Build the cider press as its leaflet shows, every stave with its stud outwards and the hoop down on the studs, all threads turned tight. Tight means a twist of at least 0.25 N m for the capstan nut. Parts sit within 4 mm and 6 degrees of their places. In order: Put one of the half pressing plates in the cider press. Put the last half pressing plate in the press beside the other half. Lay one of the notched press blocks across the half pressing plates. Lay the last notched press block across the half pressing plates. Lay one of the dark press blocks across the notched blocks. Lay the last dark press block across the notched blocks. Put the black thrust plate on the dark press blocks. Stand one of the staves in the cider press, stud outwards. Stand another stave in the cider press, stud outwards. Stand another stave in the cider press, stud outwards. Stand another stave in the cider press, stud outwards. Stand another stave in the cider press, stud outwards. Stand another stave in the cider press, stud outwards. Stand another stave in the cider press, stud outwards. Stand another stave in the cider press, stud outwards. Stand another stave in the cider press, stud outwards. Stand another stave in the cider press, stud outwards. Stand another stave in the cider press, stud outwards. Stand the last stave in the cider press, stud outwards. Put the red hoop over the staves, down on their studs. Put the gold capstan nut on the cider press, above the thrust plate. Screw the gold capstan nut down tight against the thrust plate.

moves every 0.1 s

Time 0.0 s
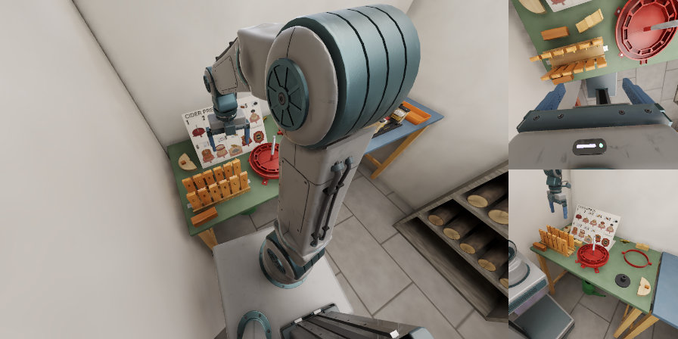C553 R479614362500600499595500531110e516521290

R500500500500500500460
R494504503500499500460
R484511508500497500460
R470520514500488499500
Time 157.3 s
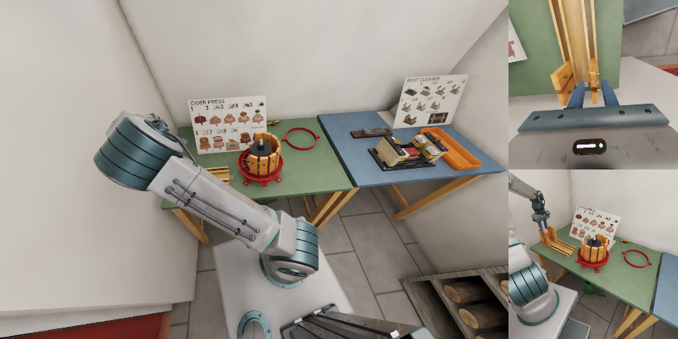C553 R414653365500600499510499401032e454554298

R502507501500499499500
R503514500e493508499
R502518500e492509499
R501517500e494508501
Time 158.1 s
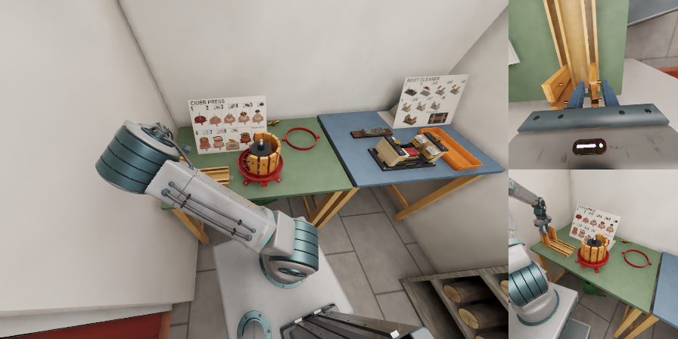C553 R415663366501600499511499401032e451559299

Re499501501
hold
hold
R500500500501500500468
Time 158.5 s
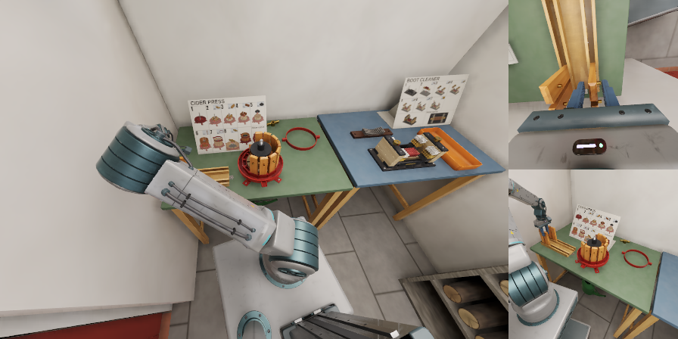C553 R415664365501600499511499401032e451559300

hold
hold
hold
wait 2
R501487500
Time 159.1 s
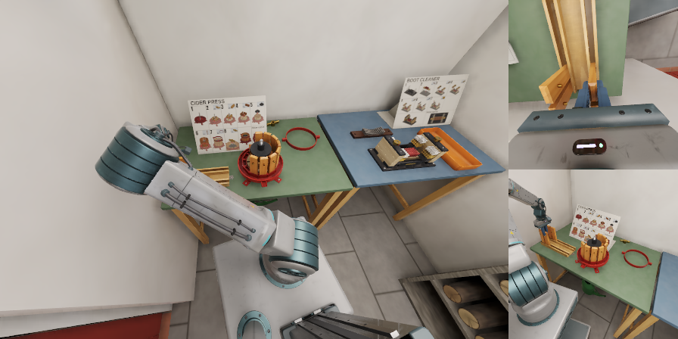C553 R414664365501600500511500401013e451559299

R502473502500499500500
R509464509500492500500
R517466518500483499500
R523474524500472499500
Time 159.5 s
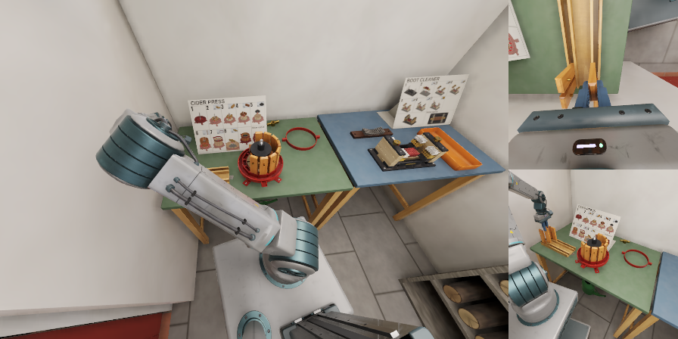C553 R418652369502600500522500403013e456553300

R525483526500464500500
R526490526500459500500
R525493526500458500500
R524495525500458500500
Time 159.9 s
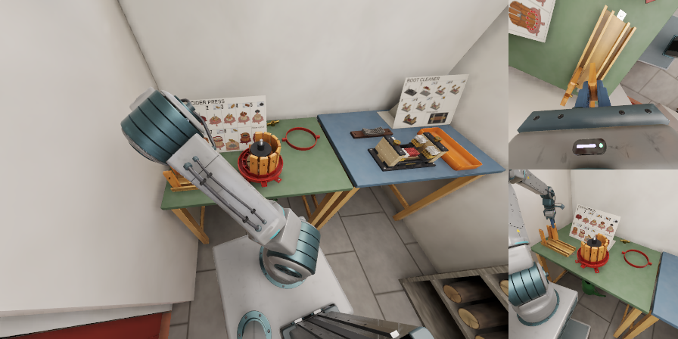C553 R428647379501600501570500428013e464548309

R524496525500458500500
R525496525500458499500
R526496524500458499500
R526497523500458499500
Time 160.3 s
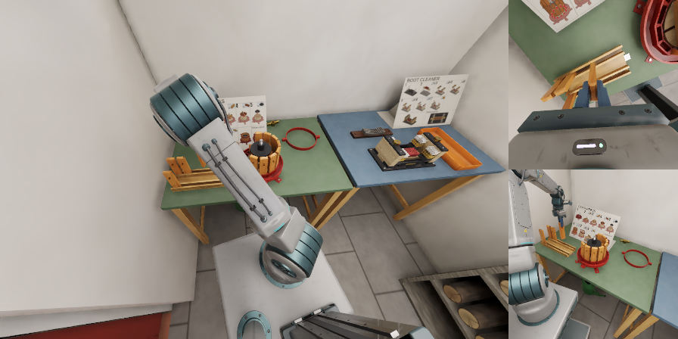C553 R437645388501600501596500473013e472546318

R527497522500458500500
R528496521500458500500e520498517
R529496520500458500500e520498515
R529496518500458499500
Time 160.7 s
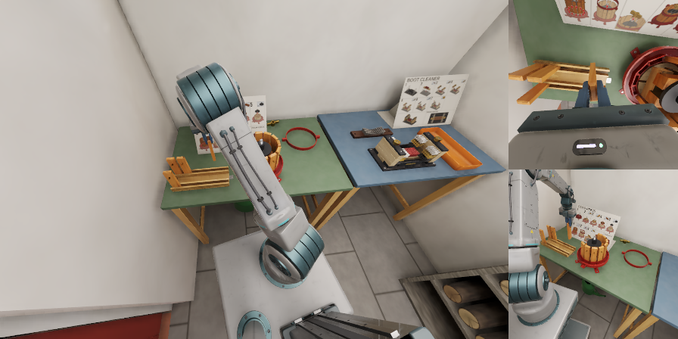C553 R449643398499600501592500538013e481545325

R531496517500458499500
R532496515499458499500
R532497514499458499500
R532497513500457499500
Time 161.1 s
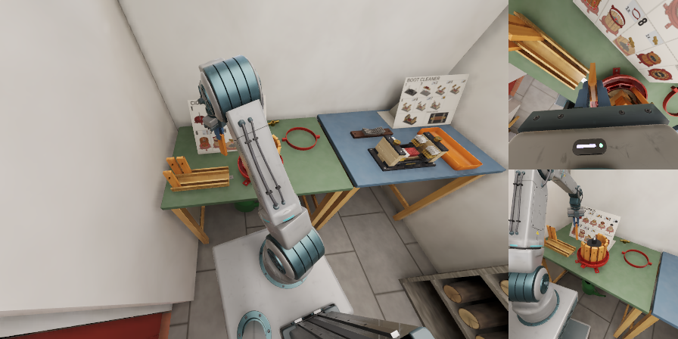C553 R462642404500600500555500583013e490544330

R533497512500457500500
R534496510500458500500
R534496509500458499500
R534496509500458499500
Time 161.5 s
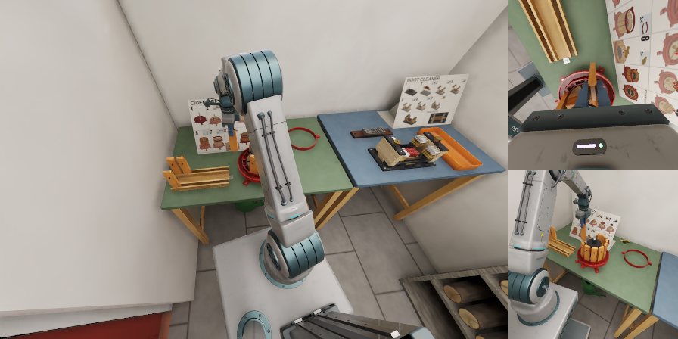C553 R473641408500600500506500600013e501542333

R536497509500458499500
R540498510500462499500
R541499510500468499500
R532505507499480500500
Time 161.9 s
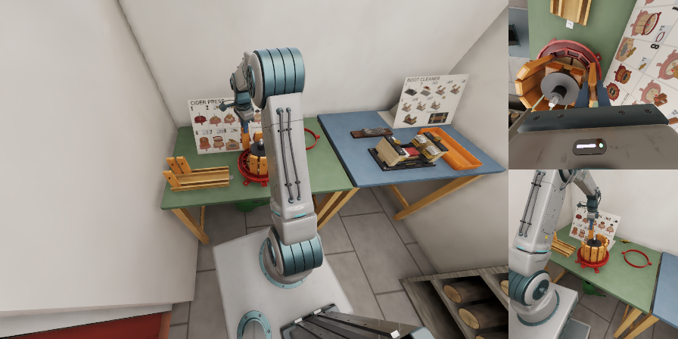C553 R491640412501600500448500585013e511542336

R519510504500491500500
R508509502500497500500
R502503501
hold
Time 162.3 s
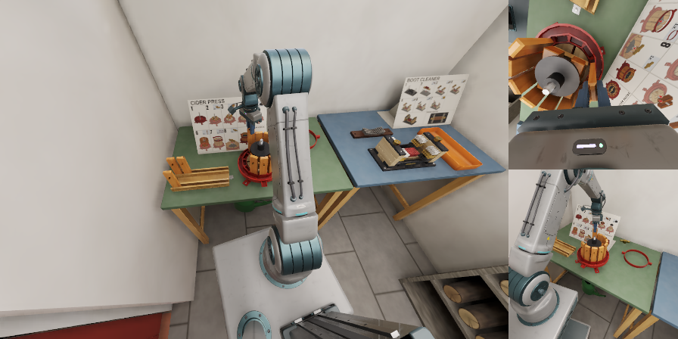C553 R496643413500600500441500580013e514543338

hold
R499507499
R498513498499500501500
R499518498e497505506
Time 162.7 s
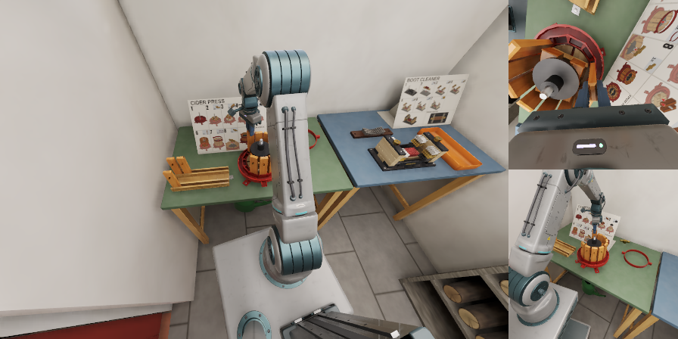C553 R495646413500600499441501581013e514543338

R500518499e496505506
R500517499
R500513500
R500508500
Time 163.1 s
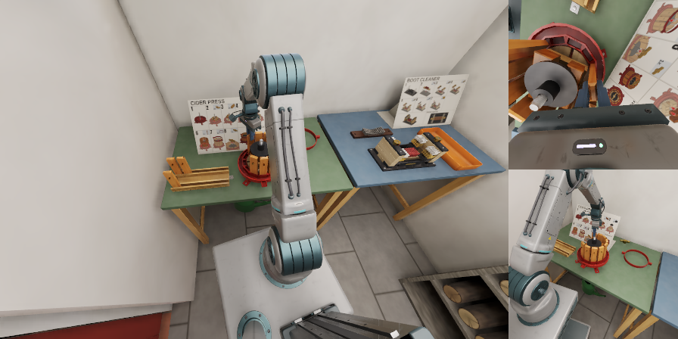C553 R495652413500600499441501581013e512546341

hold
hold
hold
R500500500
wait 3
